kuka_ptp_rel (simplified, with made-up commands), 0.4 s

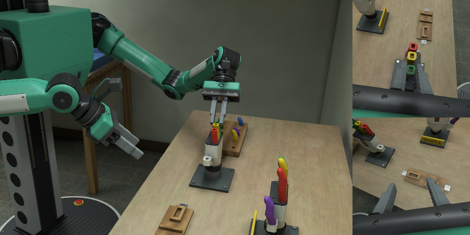R joints 87 65 -84 105 -86 48 -6, 661 -281 1008, 50 49 -71, 70 -71 0, 58. L joints 57 15 -32 79 -111 85 -37, 728 36 973, 20 -67 -72, -97 -25 -4, 17. Torso joints 585. Base. Camera 1161 -931 1431, -47 79 -39, 86 51 1

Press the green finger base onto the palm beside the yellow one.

R: PTP_REL {A1 0.04, A2 -0.08, A3 0.00, A4 -0.07, A5 0.00, A6 0.07, A7 0.03}
L: PTP_REL {A1 0.28, A2 -0.02, A3 -0.02, A4 -0.18, A5 0.14, A6 0.09, A7 0.04}
L: GRIP(0.0)
